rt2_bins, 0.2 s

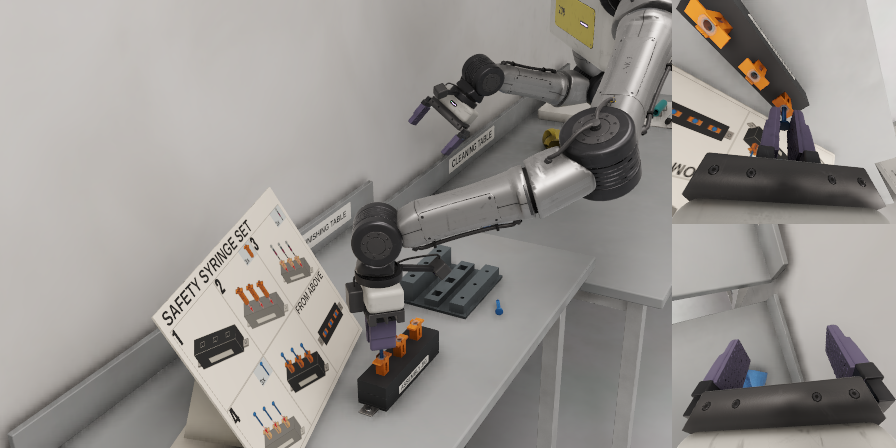R 314 -238 151, 67 0 -74, 58 -62 52, 94. L 538 496 107, 0 0 -100, -8 100 0, 13. Base. Camera 682 1614 837, -7 -90 -43, -99 10 -5

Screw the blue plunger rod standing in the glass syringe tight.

0 128 128 128 128 128 128 0 127 127 128 128 128 117 178 128 128 128
